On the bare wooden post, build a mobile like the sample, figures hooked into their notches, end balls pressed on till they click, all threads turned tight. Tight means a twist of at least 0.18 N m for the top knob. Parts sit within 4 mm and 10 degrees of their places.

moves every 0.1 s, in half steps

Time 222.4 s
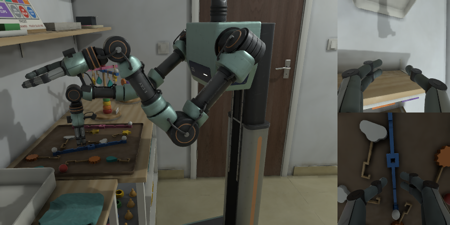C519 R395631528500600501536500407027t500477646i512522647m488522646e470572553 L410534417409530471530497405050t500534646i512467647m488467647e509581446

R502526501
R504522501
R504514501
R502508501
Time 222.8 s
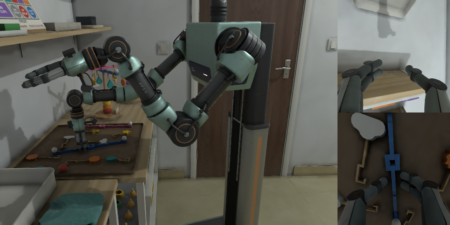C519 R395636528500600501536500407027t500477646i512522647m488522646e470572554 L410534417409530471530497405050t500534646i512467647m488467647e509581446

hold
hold
hold
Rt500505500i500494500m500496501
hold
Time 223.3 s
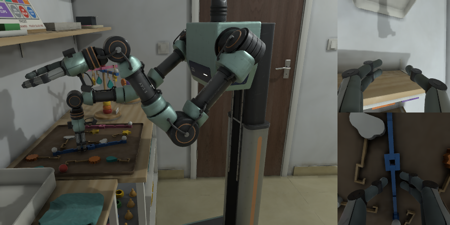C519 R395637528500600500536500407023t500479646i512519647m488521647e470571554 L410534417409530471530497405050t500534646i512467647m488467647e509581446

Rt500505500i500494500m500495500
Rt500505500i500494500m500494500
Rt500505500i500494500m500494500
Rt500505500i500494500m500495500
